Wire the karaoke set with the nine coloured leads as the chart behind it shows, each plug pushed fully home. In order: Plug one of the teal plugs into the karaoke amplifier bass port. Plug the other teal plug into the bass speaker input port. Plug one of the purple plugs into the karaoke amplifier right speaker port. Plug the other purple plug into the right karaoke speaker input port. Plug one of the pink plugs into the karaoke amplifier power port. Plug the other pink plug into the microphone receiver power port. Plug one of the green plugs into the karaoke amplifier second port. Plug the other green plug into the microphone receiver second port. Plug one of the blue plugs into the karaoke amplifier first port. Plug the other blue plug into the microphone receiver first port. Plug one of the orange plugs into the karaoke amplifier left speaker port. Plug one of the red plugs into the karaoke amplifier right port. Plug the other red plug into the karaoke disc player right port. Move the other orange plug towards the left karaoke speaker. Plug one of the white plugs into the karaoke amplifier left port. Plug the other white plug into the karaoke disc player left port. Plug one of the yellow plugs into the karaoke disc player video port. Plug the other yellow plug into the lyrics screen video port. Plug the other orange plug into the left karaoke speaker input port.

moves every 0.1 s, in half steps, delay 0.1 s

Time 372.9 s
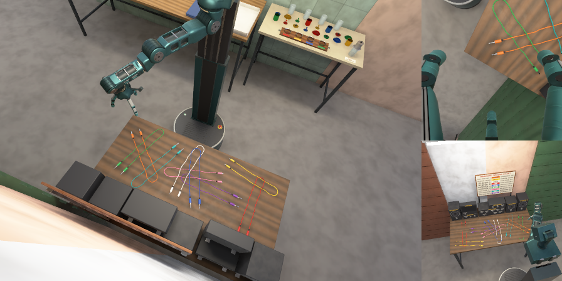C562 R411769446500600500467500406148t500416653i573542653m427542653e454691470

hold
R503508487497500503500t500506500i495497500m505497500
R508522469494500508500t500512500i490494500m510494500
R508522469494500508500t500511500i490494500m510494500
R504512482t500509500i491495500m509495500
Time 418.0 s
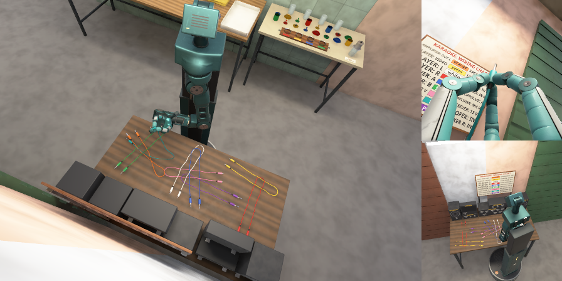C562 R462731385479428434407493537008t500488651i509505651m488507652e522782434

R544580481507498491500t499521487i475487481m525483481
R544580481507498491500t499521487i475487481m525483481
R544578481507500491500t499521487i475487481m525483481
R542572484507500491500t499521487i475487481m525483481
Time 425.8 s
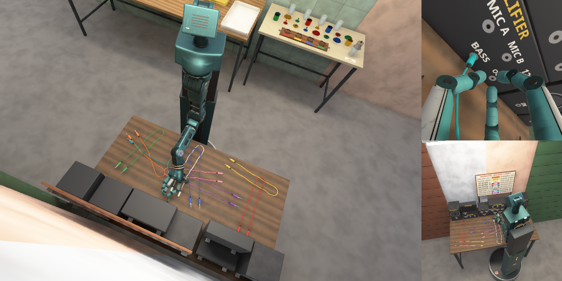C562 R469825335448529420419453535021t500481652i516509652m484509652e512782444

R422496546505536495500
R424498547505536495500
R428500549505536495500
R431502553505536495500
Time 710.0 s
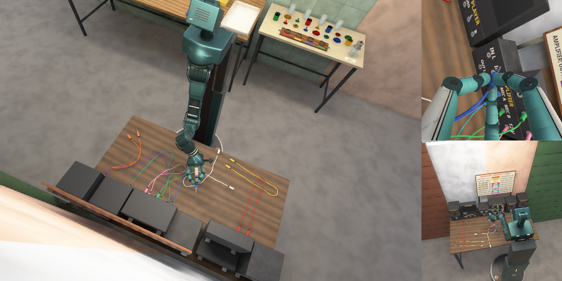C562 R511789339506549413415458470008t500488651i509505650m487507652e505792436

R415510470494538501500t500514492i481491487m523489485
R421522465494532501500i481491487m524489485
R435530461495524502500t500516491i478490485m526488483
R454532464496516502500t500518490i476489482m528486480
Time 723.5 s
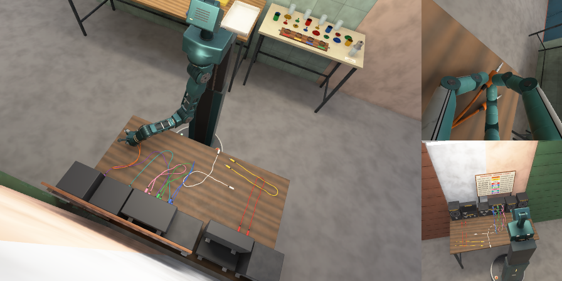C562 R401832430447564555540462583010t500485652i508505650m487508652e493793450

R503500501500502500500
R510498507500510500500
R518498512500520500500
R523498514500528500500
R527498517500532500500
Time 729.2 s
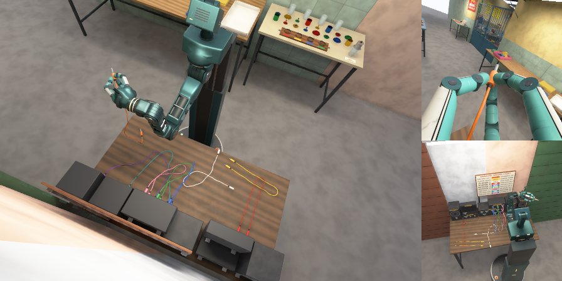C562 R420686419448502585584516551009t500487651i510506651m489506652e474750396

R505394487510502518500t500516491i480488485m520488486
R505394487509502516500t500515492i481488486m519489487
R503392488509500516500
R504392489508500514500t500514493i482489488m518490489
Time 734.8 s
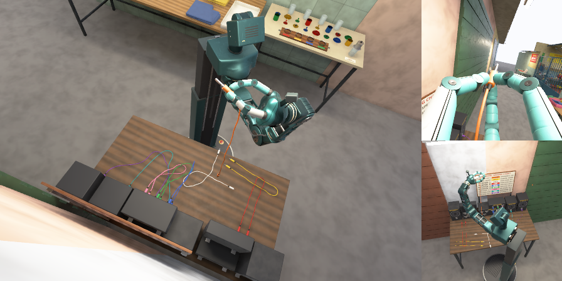C562 R530612342406476523515530594009t500487651i510506651m489507652e582695361

Ri482489487m517489489 B515500501
Ri481489487m517488489 B505500497
Rm517488489 B500500483
Rm517488489 B499500465
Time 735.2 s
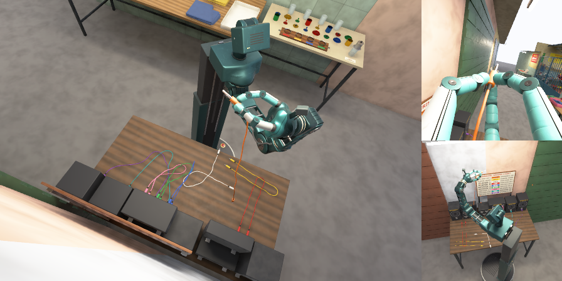C562 R533612337406476522515530594009t500487651i510506651m489507652e584695357

R493500501m517488489 B499500449
Rm517488489 B500500438
Rm517488489 B500500432
R498500499m517488489 B500500433
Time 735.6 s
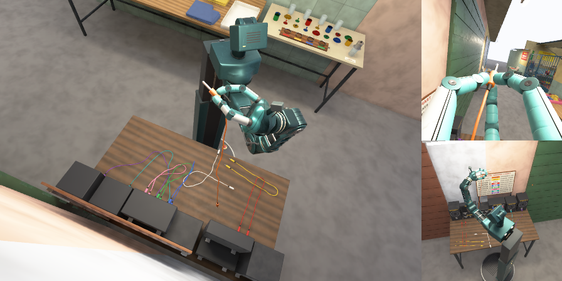C562 R513612342410476537529530591009t500487651i510506651m489507652e565695353

Rm517488488 B500500439
Rm517488488 B500500449
Rm517488488 B500500463
Rm517488489 B500500481
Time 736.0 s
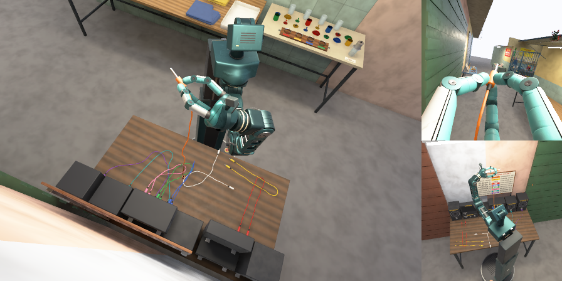C562 R495612350417476551543530585009t500487651i510506651m489506652e551695351

R504500496m517488489
R506500496m517488489
Rm517488489
Rm517488488
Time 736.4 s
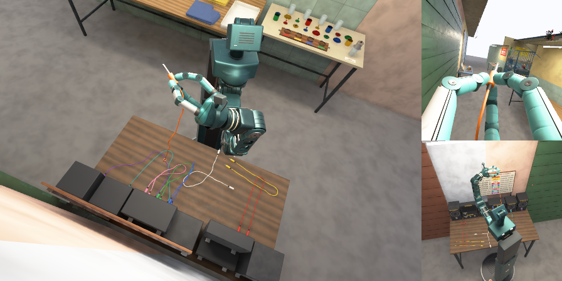C562 R492612351419476554546530583009t500487651i510506651m489506652e548695351

Rm517488488
Rm517488489
Rm517488489
Rm517488489
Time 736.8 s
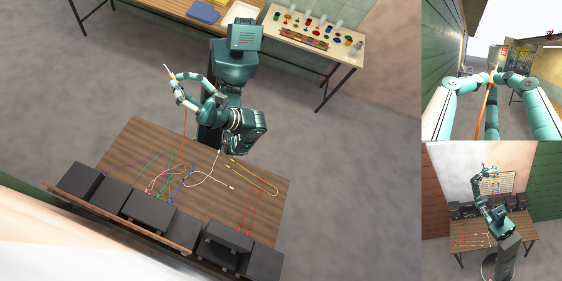C562 R492612351419476554546530583009t500487651i510506651m489506652e548695351

Rm517488489
Rm517488489
Rm517488489
Ri481489486m517488488
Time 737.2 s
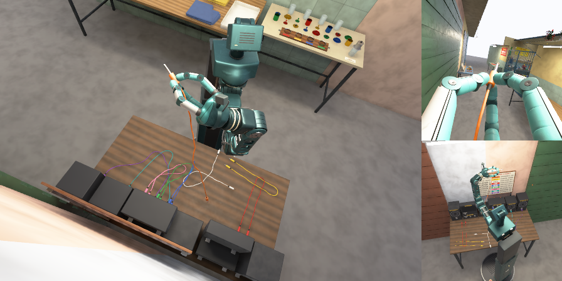C562 R493612351419476554546530583009t500487651i510506651m489506652e548695351

Rm517488488
Rm516488489
Rm516488489
Rm516488489
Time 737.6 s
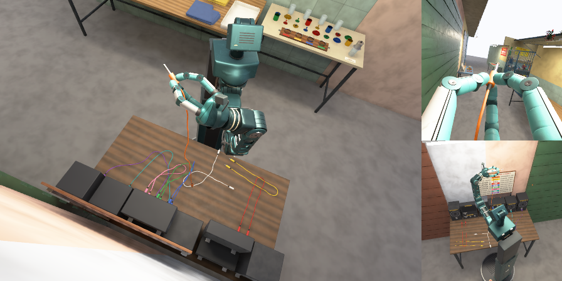C562 R492612351419476554546530583009t500487651i510506651m489506652e548695351

Rm516488489
Rm516488489
R514504493502500502500m516488489
R537512482506498504500m516488489
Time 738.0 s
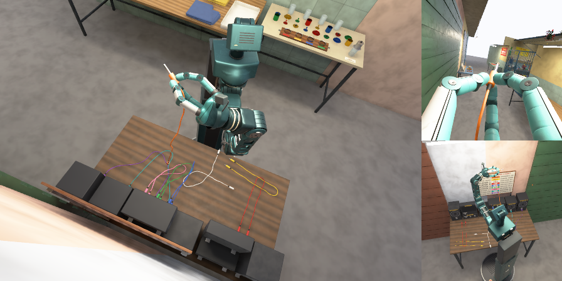C562 R493612351419476554546530583009t500487651i510506651m489506652e549696351

R560522471514496507500m516488489
R576528466520496509500m516488489
R582530462521496513500m516488489
R582532462521496513500m516488489
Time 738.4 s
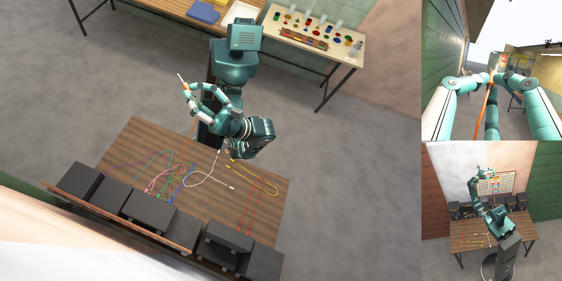C562 R504616346419468549543525587009t500487651i510506651m489506652e557702350

R580532464521496513500m516488489
R578532464521496513500m516488489
R578532464519496513500m516488489
R578532464519496513500m516488489
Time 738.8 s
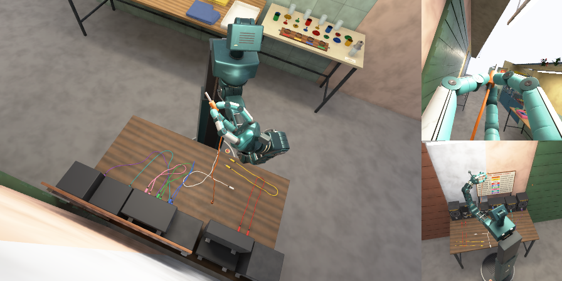C562 R521622337422452540537514592009t500487651i510506651m489506652e569715352

R578532464521496513500m516488489
R578534464521494513500m516488489
R578536464519494513500m516487489
R576536464519496513500m516487489
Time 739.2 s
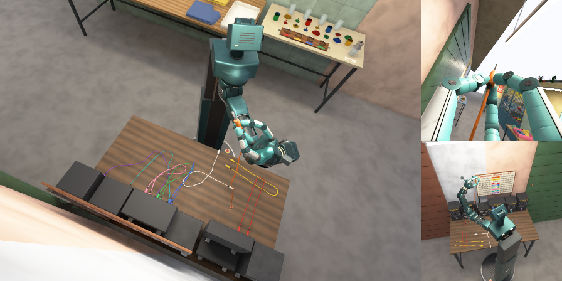C562 R539629329426439528533503594009t500487651i510506651m489506652e578725356

R576538464519496515500m516487489
R574542466519496515500m516487489
R572546468517496513500m516487489
R568552468517496513500m516487489
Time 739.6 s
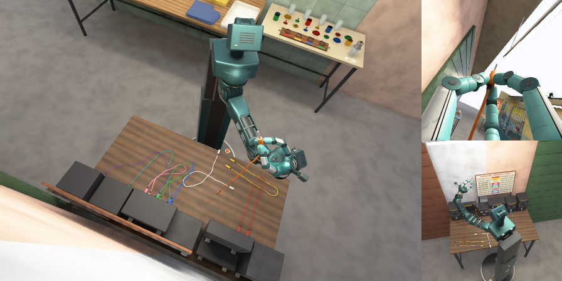C562 R556637321432428516530493595009t500487651i510506651m489506652e585733361

R553558485513498511500m516487489
R527564511508504504500m516487489
R502562540502510502500m516487489
R483554561500516500500t499514493i480488485m517486488
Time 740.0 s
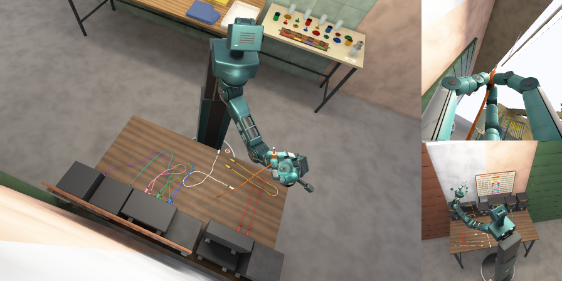C562 R567651319437422508531485594009t500487651i510506651m489506652e588747368

R472550573500520500500t499516491i477487483m520485485
R472550575498520500500t499518490i475485480m523484483
R474554571498516500500t499520489i474485479m524483482
R474558567498512498500m524483482
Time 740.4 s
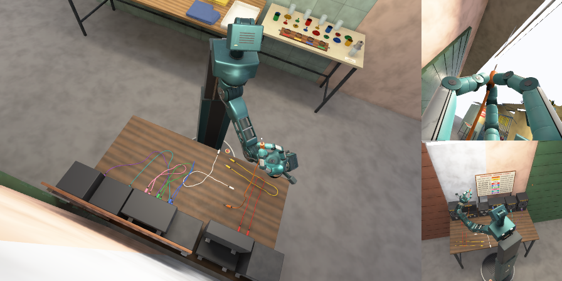C562 R563661333439422515542485590008t500487651i510506651m489506652e585757373

R477564563498508498500t499519489m523483482
R479570557t499519489m523483482
R481576553t499519489m523483482
R481576553t499519489m523483482
